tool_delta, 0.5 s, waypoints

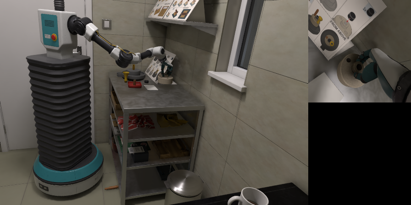R 130 435 1754, 0 100 0, 79 0 61, 34, tips 14 23 124, 25 71 125, 6 73 125, -10 43 56, -22 42 51. Base. Camera 1390, 3 36 93, 100 -8 0

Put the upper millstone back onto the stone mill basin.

R574453436500500500485t506544480i496479493m499477491r500500500l500500500 B500500500
